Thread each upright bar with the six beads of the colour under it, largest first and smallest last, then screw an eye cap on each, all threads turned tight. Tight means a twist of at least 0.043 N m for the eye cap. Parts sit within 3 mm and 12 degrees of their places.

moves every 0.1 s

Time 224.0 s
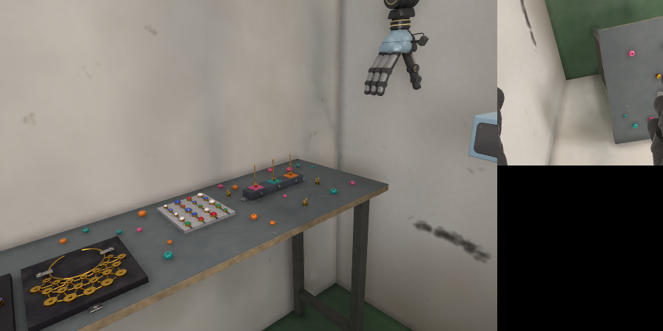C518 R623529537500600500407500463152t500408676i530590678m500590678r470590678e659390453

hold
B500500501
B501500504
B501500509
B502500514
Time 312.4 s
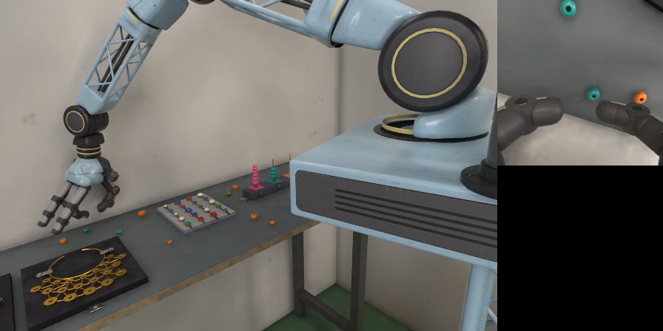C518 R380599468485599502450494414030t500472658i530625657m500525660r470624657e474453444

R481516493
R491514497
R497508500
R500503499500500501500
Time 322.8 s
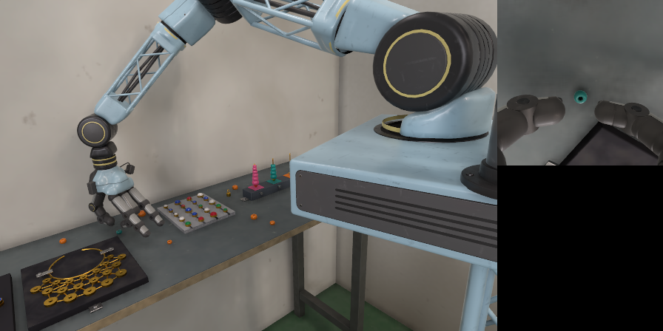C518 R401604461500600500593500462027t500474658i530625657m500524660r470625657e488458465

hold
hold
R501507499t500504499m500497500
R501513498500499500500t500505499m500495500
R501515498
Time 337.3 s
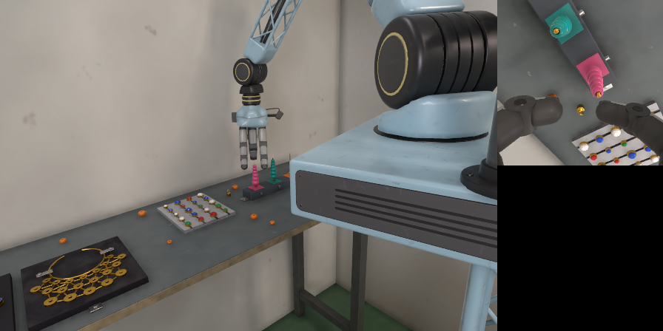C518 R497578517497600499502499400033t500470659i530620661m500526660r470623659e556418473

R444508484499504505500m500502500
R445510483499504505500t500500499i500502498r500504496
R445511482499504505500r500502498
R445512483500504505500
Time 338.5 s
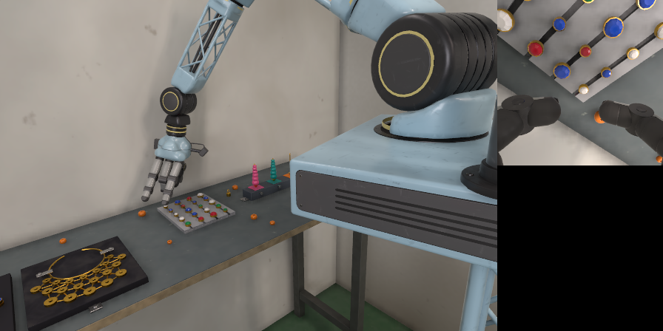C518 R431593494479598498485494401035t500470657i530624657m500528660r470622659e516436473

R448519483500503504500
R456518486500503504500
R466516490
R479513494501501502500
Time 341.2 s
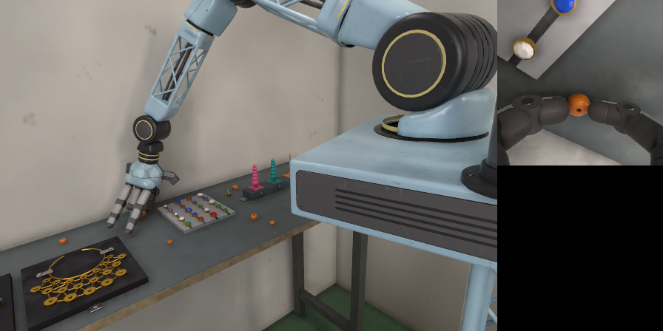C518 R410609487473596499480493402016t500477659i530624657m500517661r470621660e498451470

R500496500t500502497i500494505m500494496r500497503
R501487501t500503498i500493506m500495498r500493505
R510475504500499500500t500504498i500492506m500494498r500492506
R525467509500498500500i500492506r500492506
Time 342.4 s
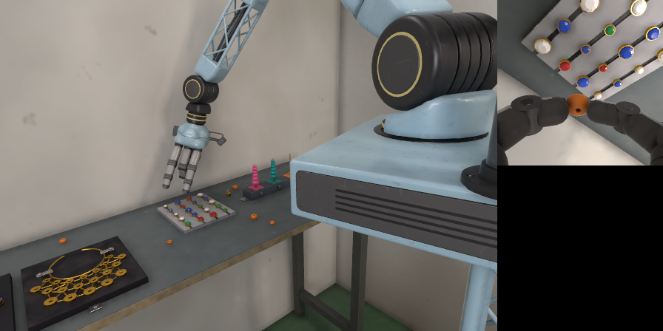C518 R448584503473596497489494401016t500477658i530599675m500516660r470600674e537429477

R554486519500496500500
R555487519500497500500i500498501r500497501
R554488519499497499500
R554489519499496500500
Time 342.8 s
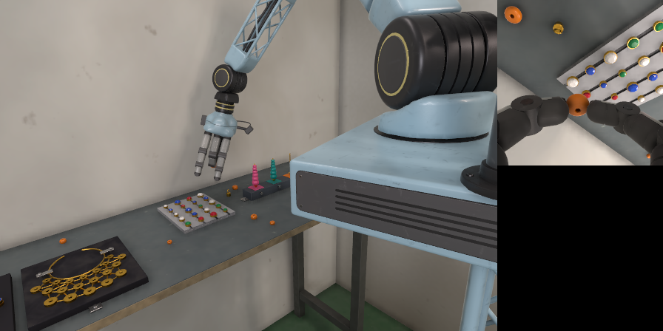C518 R467579510473596496493494400016t500477658i530596676m500516660r470596675e557426480

R554489520500496500500
R555490519500497500500
R554490519500497499500
R554492519500497499500
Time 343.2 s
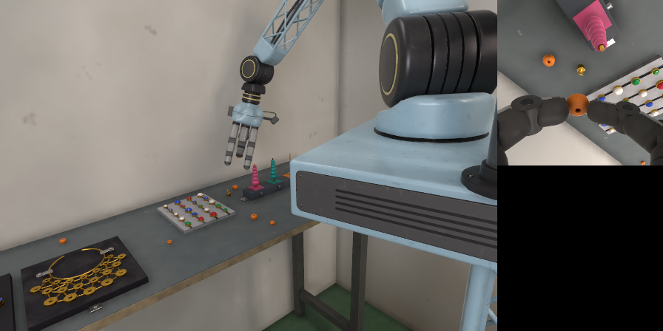C518 R491574520474596494498494400016t500477658i530595676m500516660r470595676e577425480

R555493520500497500500e542501494
R555493519499497500500e542502494
R556494520499497500500e540504493
R555496520500497500500e539506493
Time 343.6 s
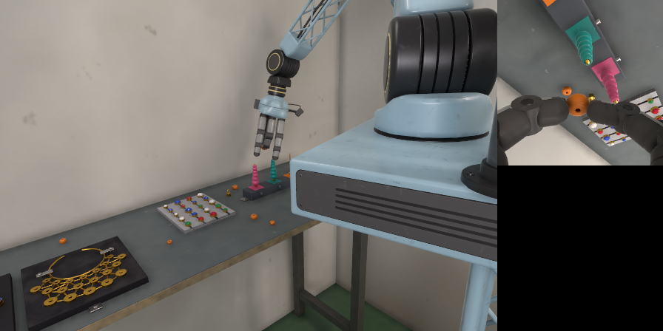C518 R513572528474596493503493400016t500477658i530595676m500516660r470595676e594425478

R550498518500497500500
R542500515
R531503511500499499500
R520506507
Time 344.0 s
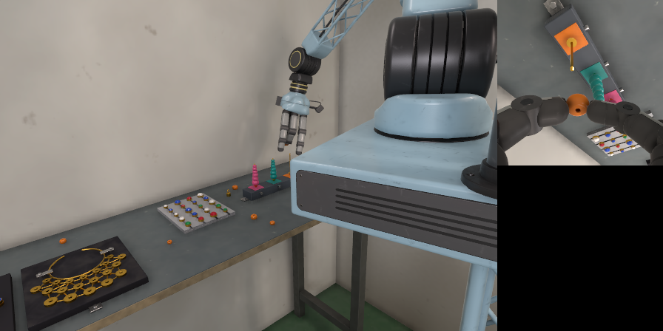C518 R530572535474596492506493400016t500477658i530595676m500516660r470595676e606428476

R510505503
R504503501
hold
hold
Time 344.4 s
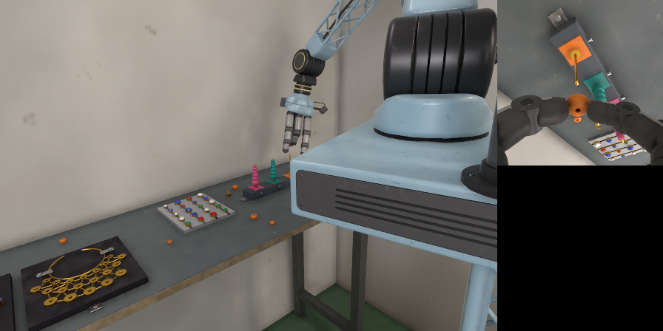C518 R533573536474596492506493400016t500477658i530595676m500516660r470595676e608429477

hold
hold
R500507499
R500513499
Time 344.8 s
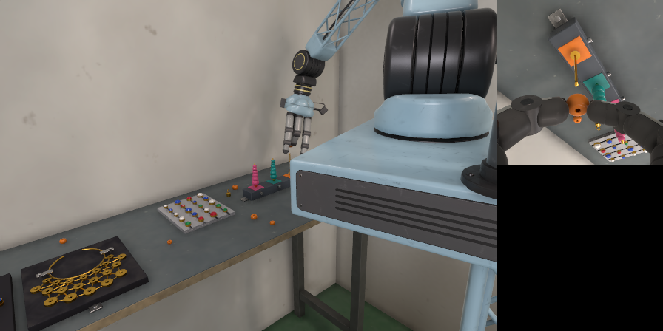C518 R533575536475596492506493400016t500477658i530595676m500516660r470595676e607430477

R500516499
R500512500
R500509500
R500506500
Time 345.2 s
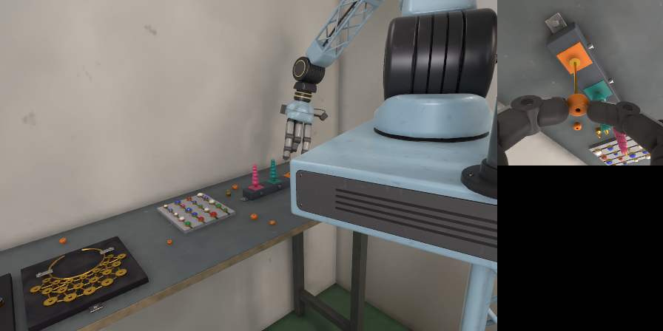C518 R533579536475596492506493400016t500477658i530595676m500516660r470595676e607433479

R500505500
R500507500
R499515500
R500523500
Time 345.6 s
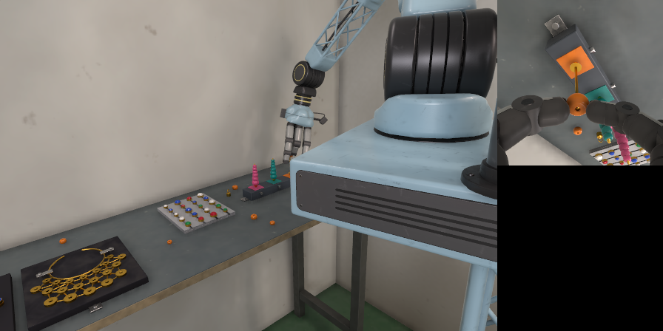C518 R533584536475596492506493400015t500478658i530595676m500516660r470595676e607435481

R500531500
R500532500
R500528500
R500519500
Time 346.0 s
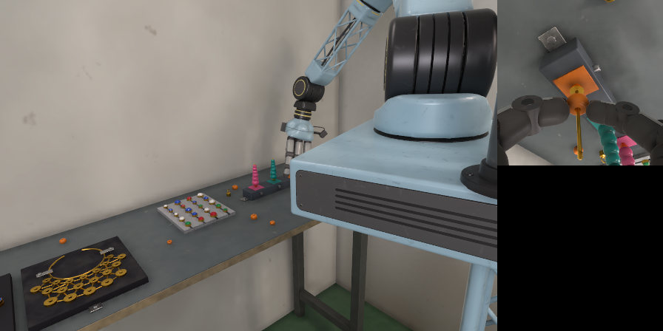C518 R533596536475596492506493400015t500478658i530595676m500516660r470595676e605442486

R500509500
R500503500
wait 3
R500500499t500502499m500497498
R500501499t500501500m500499500
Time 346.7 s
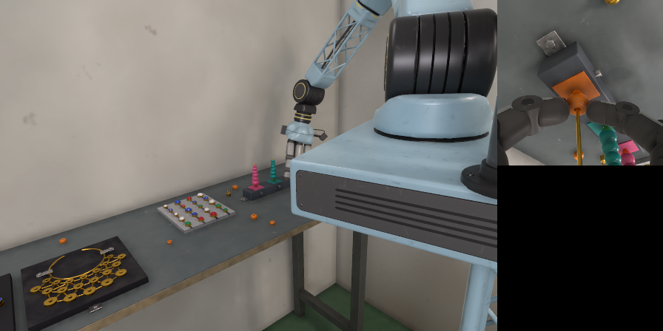C518 R533597536475596492506493400015t500478658i530595676m500516660r470595676e605444487

R500500500t500499500m500501500
R500497500
R500489500t500498500m500502500
R500481500t500496500i500513493m500506500r500513493
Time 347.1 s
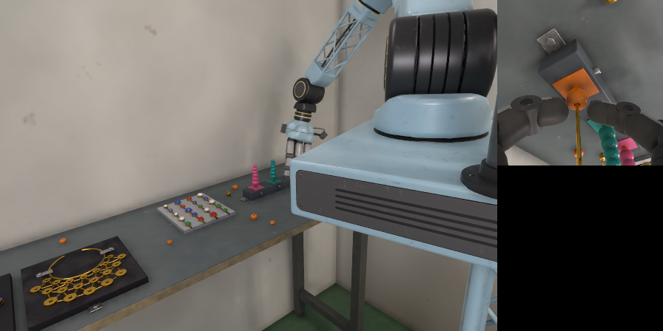C518 R533596536475596492506493400016t500477658i530595676m500517660r470595676e605443487

R500465500500501500500t500493500i500517491m500509500r500517491
R500454499500505500500i500521487m500509500r500517490
R499455499499519498500t500496500i500516489r500515490
R498466498498534497500t500499500i500512490r500513490
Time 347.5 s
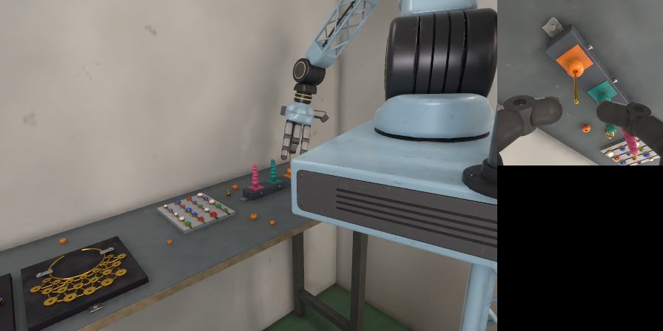C518 R533580536475597495495493400032t500471658i530615665m500526660r470613666e605431479

R494475499498542497500i500509493r500510492
R493478498497544497500r500507495
R492479498496544497500
R489482499496544497500
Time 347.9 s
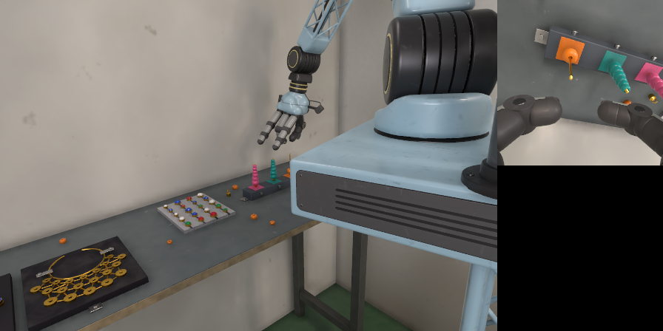C518 R530570536480598506433491426033t500471658i530624657m500527660r470625657e588415470

R486486499496543497500
R484489498496542498500
R482494499495541499500
R482498499495541500500
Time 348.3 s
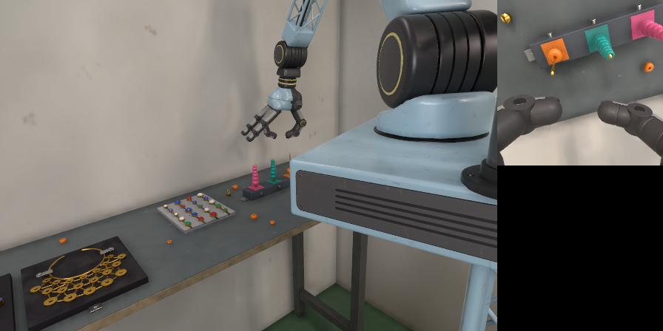C518 R524566535487599509403490476033t500471658i530624657m500527660r470624657e568408464

R481501499495542500500
R481503499496543501500
R482506498496543502500
R483508499496543502500
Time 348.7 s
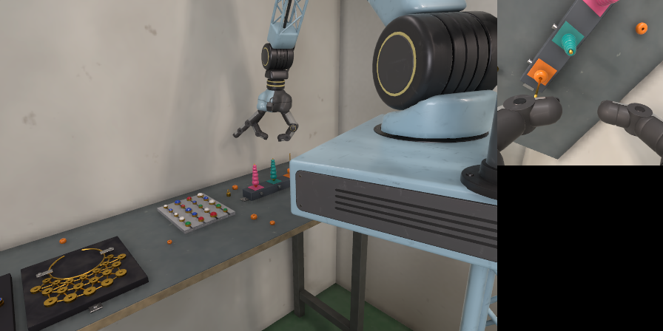C518 R517568534492599510407489536033t500471658i530624657m500527660r470624657e552408461

R484508499496543503500
R483508499497544503500
R484510499498544504500
R484511499498543504500
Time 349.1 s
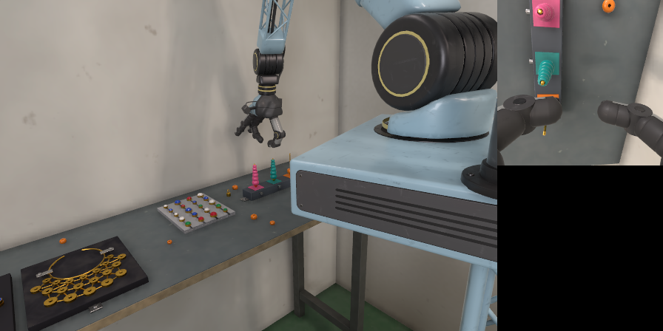C518 R510571534493599510446488583033t500471658i530624657m500527660r470624657e538410460

R484512499499543504500
R484511498500543504500
R484513497500544505500
R484514498501544505500
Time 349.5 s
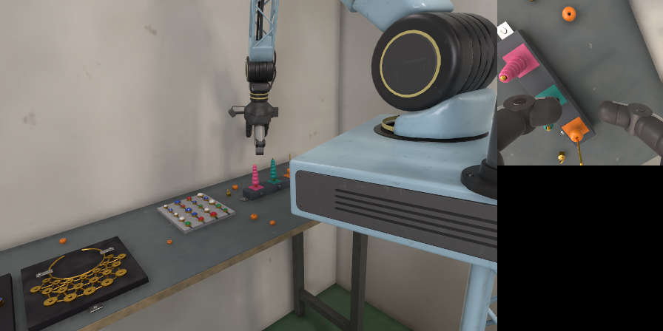C518 R504576533494599513504487599033t500471658i530624657m500527660r470624657e524414457

R484515499502544504500
R482515498502543503500e451517485
R480518498503542503500e447522483
R478522498503539502500
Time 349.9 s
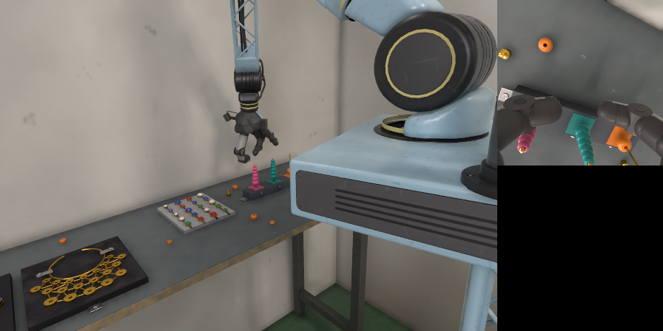C518 R497583533499598518560486579033t500471658i530624657m500527660r470624657e507421452

R473530498503527501500
R466538498
R469540499501502500500
R476535499
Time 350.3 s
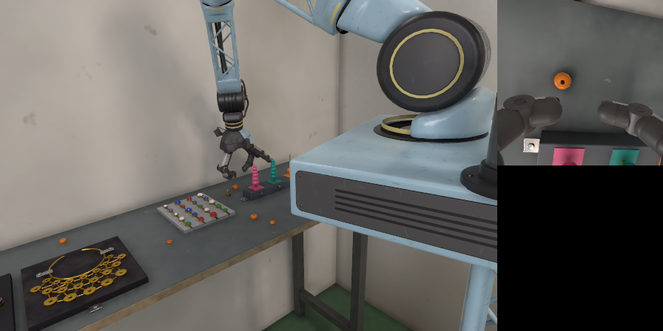C518 R485597532502598520573485567033t500471658i530624657m500527660r470624657e490434449

R485526499
R492518499
R497510500
hold
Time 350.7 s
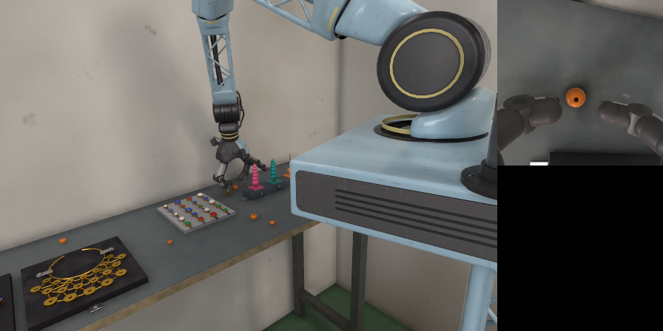C518 R482604531501598520573485567033t500471658i530624657m500527660r470624657e487441452

hold
hold
hold
R499506500t500503500m500497500
R499511501t500505500m500495500
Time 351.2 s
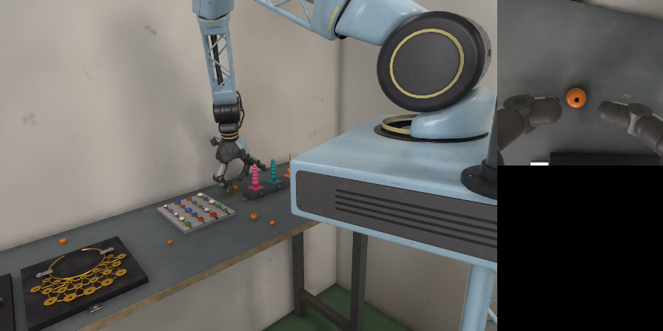C518 R482604531501598520573485567032t500471658i530624657m500527660r470624657e487441452

R500513501t500505500m500495500
R501508501t500504500m500495500
R501504499t500503500m500495500
Rt500503500m500495500
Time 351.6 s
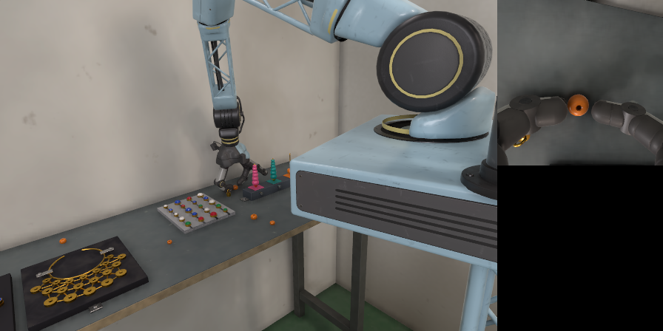C518 R482608531501598520573485567021t500476658i530624657m500520660r470624657e487444454

Rt500503500m500495500
Rt500504500m500495500
Rt500504500m500495500
Rt500500499m500499500
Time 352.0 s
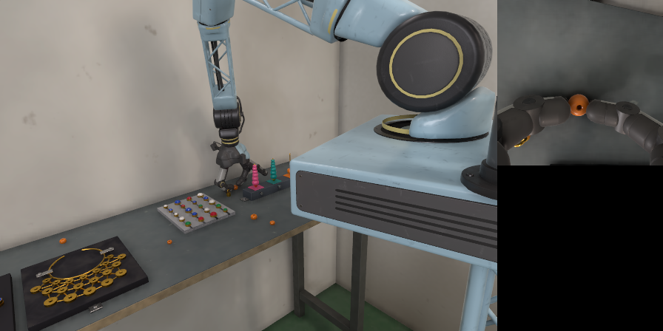C518 R482608531501598520573485567014t500479659i530624657m500516661r470624657e487444454

Rt500501498i500499501m500497498r500498501
R501496500t500503497i500495504m500494496r500494505
R502487500t500502498i500492507m500495497r500493506
R508474501t500504499i500492506m500494498r500492506
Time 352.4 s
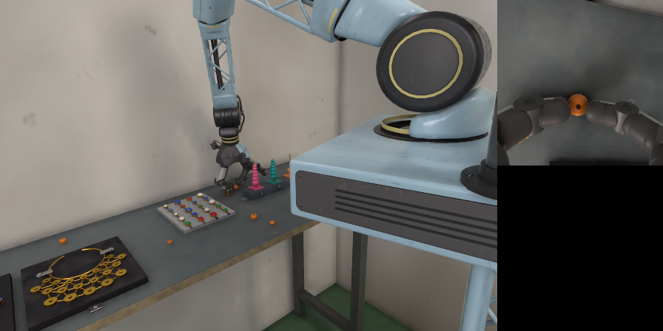C518 R482606531501598520573485567013t500479658i530620661m500515660r470620661e487442453

R518461501i500492506r500492506
R528453502i500492506r500492506
R533452502t500504498i500492505m500494497r500492505
R531458502500492500500i500492505r500492505
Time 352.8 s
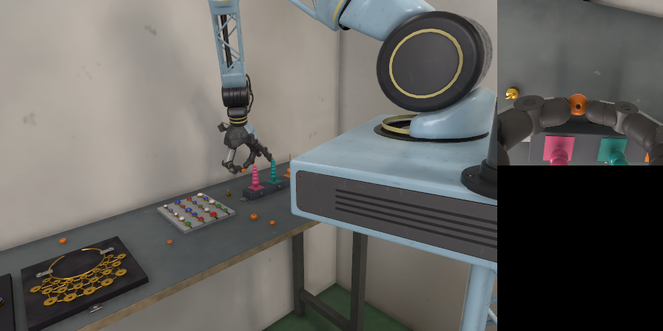C518 R492589532501598521573485567013t500479658i530611668m500515660r470611668e496428449

R523469501500479500500i500493505r500492505
R518478501500468499500i500492505r500492505
R516483501499464499500i500494503r500492505
R514484502499464500500i500500499r500494503
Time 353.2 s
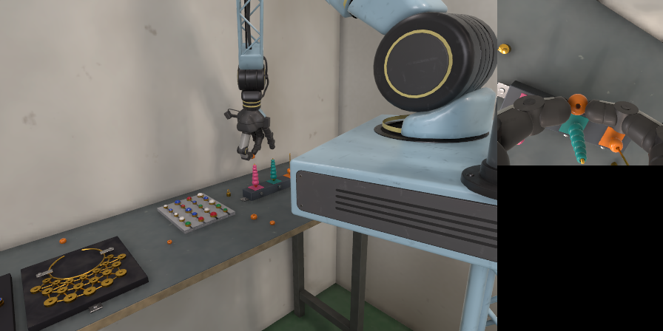C518 R499579533494598520543485589013t500479658i530601674m500515660r470601674e514417453

R514484502500464500500i500500499r500497501
R514485502500464500500i500497501
R512486501500464500500i500494503r500498501
R513487501499463500500i500493503r500497501
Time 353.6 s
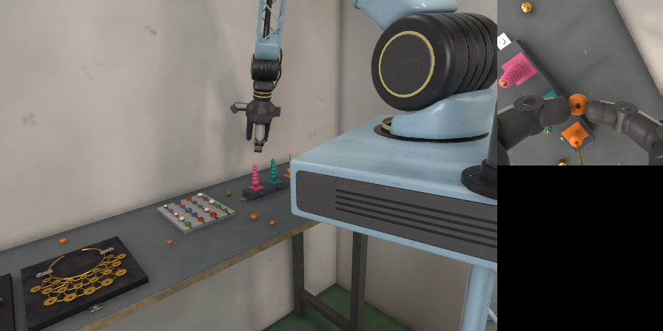C518 R504573533486598514494485599013t500479658i530599674m500515660r470597675e534411459

R514486502499461501500
R515486502499458501500
R515486502500456500500
R515486502500456500500e533502509
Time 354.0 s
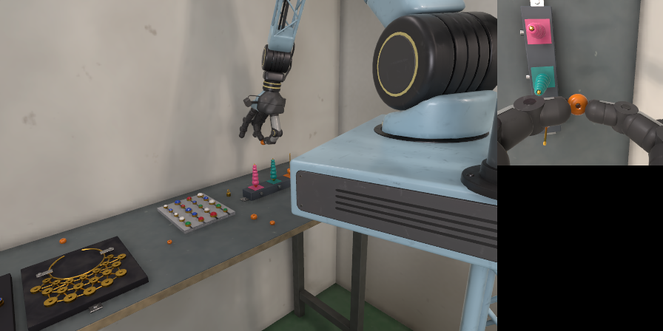C518 R509568534481598505448485584013t500479658i530594676m500515660r470594676e551410464

R515487502499456500500e529504509
R515488502499456500500e527506509
R515489502499455500500e524507509
R515488502500455500500
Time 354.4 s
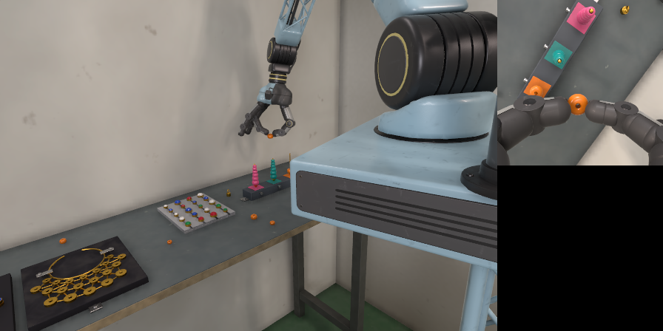C518 R516563535482598491406485530013t500479658i530594676m500515660r470594676e562411467

R516489502500455500500
R517492502500456500500
R518494502499456500500
R518498501500456499500
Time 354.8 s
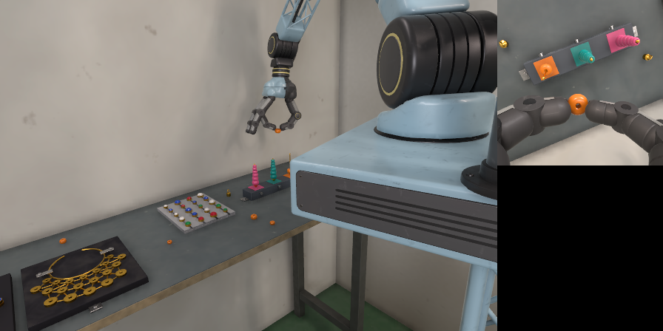C518 R523559536490598482406485470013t500479658i530594676m500515660r470594676e569414470

R518502501500456499500
R516510500500455499500
R513516501500455500500
R509521501500456500500
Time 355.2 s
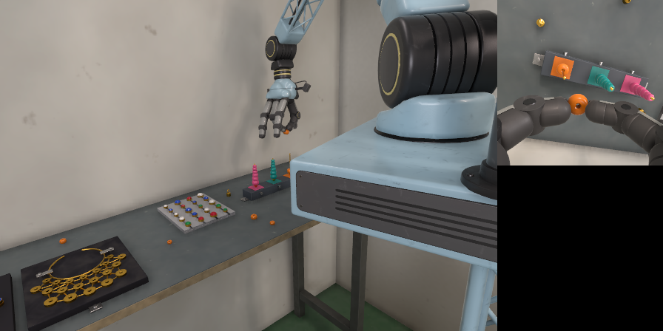C518 R530562536503598480442485420013t500479658i530594676m500515660r470594676e573418474

R506523500500457500500
R503521500501462499500
R501518499501469499500
R499513499501478500500
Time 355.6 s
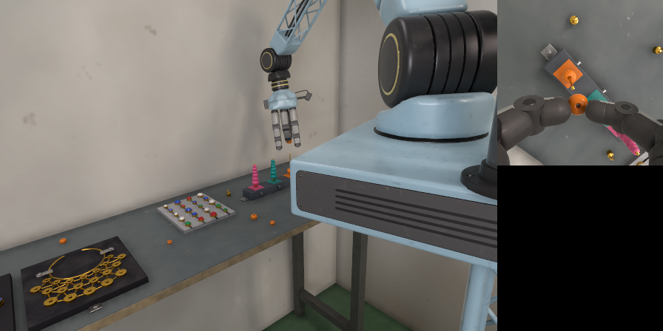C518 R532570537512598484486485402013t500479658i530594676m500515660r470594676e573423479

R500510499500485500500
R500505500500492500500
R500502500
hold
